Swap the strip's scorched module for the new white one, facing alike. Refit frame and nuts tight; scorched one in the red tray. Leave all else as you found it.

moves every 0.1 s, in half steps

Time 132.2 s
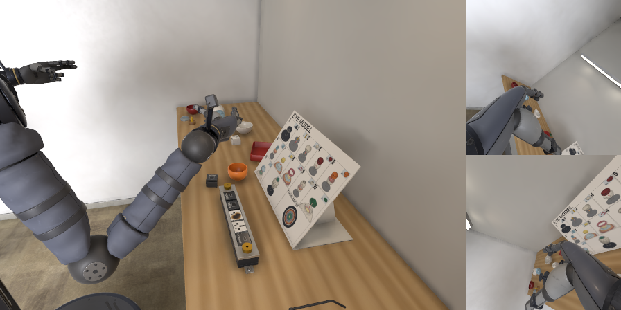C529 R484563436465490593590524537096t515488623i523606624m506606625r490540566l479539560e425609342 L340545501600497492492502400096t515512623i523394624m506394625r490460566l479461559e281605424

R501500496 B502500495
B507500482
L504500501 B512500469
R506502501 B517500457
L508502503 B522499447
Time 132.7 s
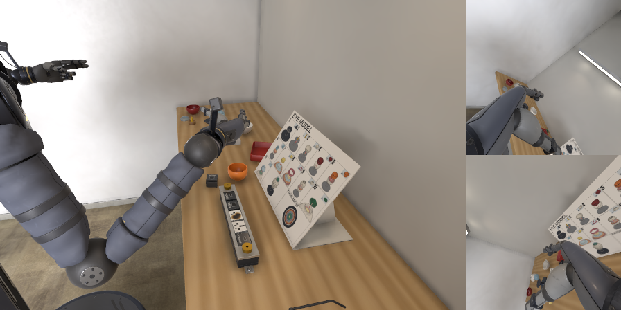C529 R491563427472490596593524529096t515488623i523606624m506606625r490540566l479539560e426609339 L354545504599497485485502401096t515512623i523394624m506394625r490460566l479461559e289605432

B525499438
R502502498 B528498432
L502498498 B530498426
B531498423
R502500498 B532498422
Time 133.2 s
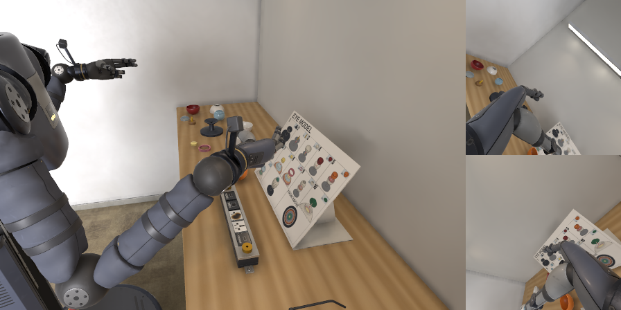C529 R512563397498490599597524505096t515488623i523606624m506606625r490540566l479539560e426609328 L399545507591497460460502408096t515512623i523394624m506394625r490460566l479461559e318605455

B532498423
B531498425
B528498430
R498500500 B525498437
B522498446
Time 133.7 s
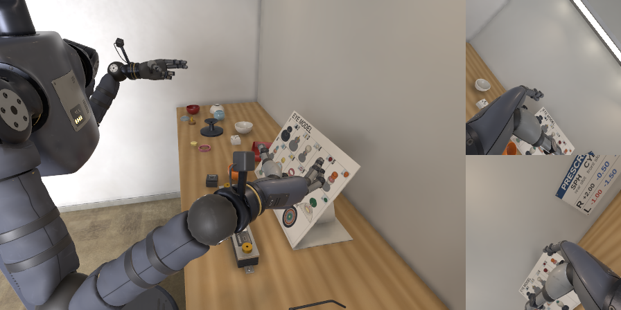C529 R525563361524490596595524478096t515488623i523606624m506606625r490540566l479539560e423609318 L446545497577497437437502423096t515512623i523394624m506394625r490460566l479461559e353605469

B518499457
R498498502 L496500501 B513499469
R497498504 B508499481
R497498504 B504499492
R497498504
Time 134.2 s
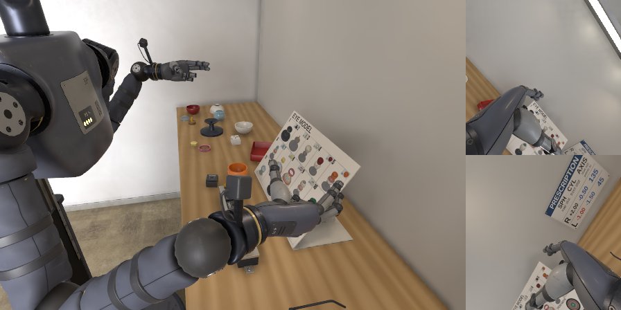C529 R527563346535490593592524469096t515488623i523606624m506606625r490540566l479539560e422609314 L462545490570497429429502430096t515512623i523394624m506394625r490460566l479461559e367605471

L496500501
hold
hold
hold
R498504502494500497500t500508501i500489501m500492500 L511506496502502502500t500492501i500511501m500508500 B500500500
